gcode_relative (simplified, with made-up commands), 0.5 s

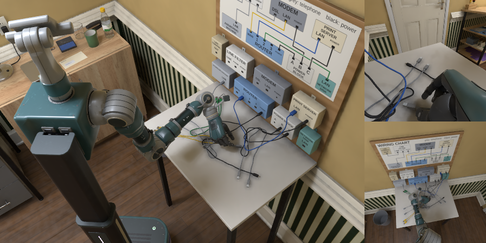R 274 -542 44, -4 -61 -79, -100 7 0, 9, tips 15 30 124, 15 64 126, 7 44 74, -10 40 66, -21 39 59. Base. Camera -626 -485 1248, 64 11 -76, 8 -99 -8

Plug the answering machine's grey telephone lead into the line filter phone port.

G91 G1 X-0.4 Y-16.3 Z-4.6 A0.1 B0.1 C0.5 S9.6
